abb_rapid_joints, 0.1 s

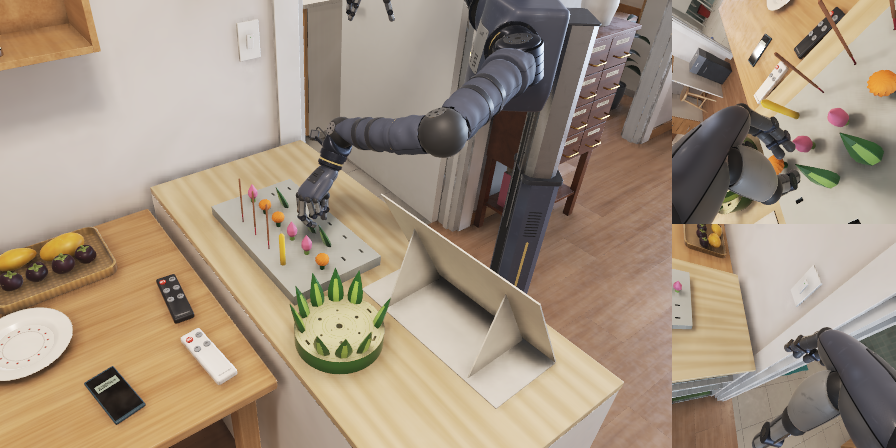R joints 145 56 -112 136 92 -78 78, 402 -180 456, 0 0 -100, 100 0 0, 96, tips 15 -12 123, 21 106 124, 4 106 125, -13 107 122, -28 104 102. L joints 77 58 -103 104 45 -79 94, 513 358 125, -18 7 -98, -77 -63 10, 20, tips 15 -29 124, 24 -65 125, 6 -64 125, -10 -40 66, -22 -39 59. Torso joints 821. Base. Camera 412 1485 959, 4 -80 -60, -100 -6 2
T_ROB_R: MoveAbsJ [144.7,55.9,-112.0,135.7,91.8,-78.0,77.7], vmax, fine, tool0;
T_ROB_R: g_MoveTo 96.0;
T_ROB_R: Set_thumb [15.0,-12.0,123.1];
T_ROB_R: Set_index [21.1,105.7,124.2];
T_ROB_R: Set_middle [4.0,106.2,125.3];
T_ROB_R: Set_ring [-12.5,106.7,121.6];
T_ROB_R: Set_little [-28.2,104.4,102.2];
T_ROB_L: MoveAbsJ [77.3,57.9,-102.9,103.8,44.8,-79.1,93.9], vmax, fine, tool0;
T_ROB_L: g_MoveTo 20.0;
T_ROB_L: Set_thumb [14.8,-29.3,124.1];
T_ROB_L: Set_index [23.8,-64.5,125.4];
T_ROB_L: Set_middle [6.0,-64.1,125.1];
T_ROB_L: Set_ring [-9.9,-39.8,66.3];
T_ROB_L: Set_little [-21.6,-39.1,59.1];
Set_torso [821.4];
Set_base [0.0,0.0,0.0];

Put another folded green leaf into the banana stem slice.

T_ROB_L: MoveAbsJ [76.5,57.7,-103.1,103.7,44.2,-78.7,94.5], vmax, fine, tool0;
T_ROB_L: g_MoveTo 18.6;
T_ROB_L: Set_thumb [14.8,-30.3,124.1];
T_ROB_L: Set_index [23.7,-62.5,125.4];
T_ROB_L: Set_middle [6.0,-63.4,125.1];
T_ROB_L: Set_ring [-9.9,-39.7,66.3];
T_ROB_L: Set_little [-21.7,-39.6,58.9];
